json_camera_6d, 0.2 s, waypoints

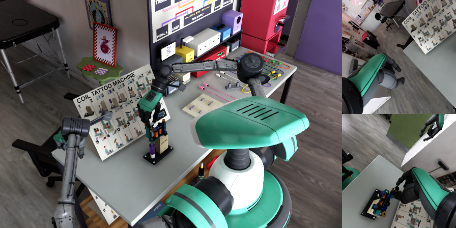R -80 37 1256, -1 79 62, -65 46 -60, 10, tips 13 29 124, 18 64 126, 7 45 72, -10 41 65, -21 40 57. L -306 124 1015, 0 77 64, 61 51 -61, 10, tips 15 -29 124, 15 -64 126, 7 -44 74, -10 -40 66, -21 -39 59. Base. Camera 1950, 0 -76 -65
{"right": {"position": [-0.080, 0.037, 1.256], "rotation": [0.757, 0.410, -0.508, -0.653, 0.462, -0.600], "gripper": 0.010, "thumb": [0.013, 0.029, 0.124], "index": [0.018, 0.064, 0.126], "middle": [0.007, 0.045, 0.072], "ring": [-0.010, 0.041, 0.065], "little": [-0.021, 0.040, 0.057]}, "left": {"position": [-0.306, 0.124, 1.015], "rotation": [0.790, -0.395, 0.468, 0.612, 0.508, -0.605], "gripper": 0.010, "thumb": [0.015, -0.029, 0.124], "index": [0.015, -0.064, 0.126], "middle": [0.007, -0.044, 0.074], "ring": [-0.010, -0.040, 0.066], "little": [-0.021, -0.039, 0.059]}, "base": [0.000, 0.000, 0.000]}

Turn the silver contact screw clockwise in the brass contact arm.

{"right": {"position": [-0.079, 0.037, 1.256], "rotation": [0.749, 0.418, -0.515, -0.663, 0.457, -0.593], "gripper": 0.002, "thumb": [0.001, 0.036, 0.124], "index": [0.029, 0.058, 0.126], "middle": [0.007, 0.045, 0.071], "ring": [-0.010, 0.041, 0.064], "little": [-0.022, 0.040, 0.056]}, "left": {"position": [-0.306, 0.124, 1.015], "rotation": [0.790, -0.395, 0.468, 0.612, 0.508, -0.606], "gripper": 0.010, "thumb": [0.015, -0.029, 0.124], "index": [0.015, -0.064, 0.126], "middle": [0.006, -0.043, 0.074], "ring": [-0.010, -0.040, 0.066], "little": [-0.021, -0.039, 0.060]}, "base": [0.000, 0.000, 0.000]}
